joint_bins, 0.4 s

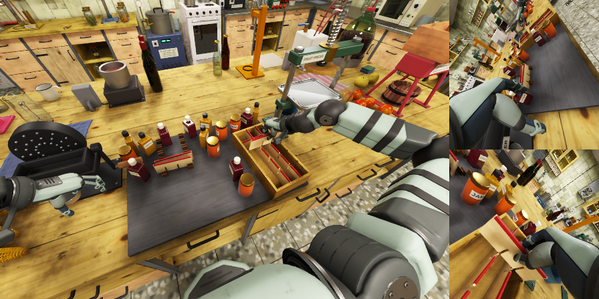R joints 132 78 49 113 48 12 -65, 505 -366 142, 11 1 -99, 99 9 11, 0, tips 13 33 105, 20 46 106, 5 46 106, -9 35 49. L joints 163 19 -22 121 -31 -28 -68, 424 248 207, 0 0 -100, -54 84 -1, 70, tips 12 2 105, 20 -80 105, 6 -81 105, -8 -34 55. Torso joints 720. Base. Head -21 50. Camera 125 -29 629, 60 -23 -77, -36 -93 0

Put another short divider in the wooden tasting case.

126 126 126 130 126 134 128 0 129 127 129 128 128 128 128 128 128 128 128 128 128 128 128 128 128 128 128 222 128 128 128 128 128 128 128 128 128 128 128 128 128 128 128 128 128 128
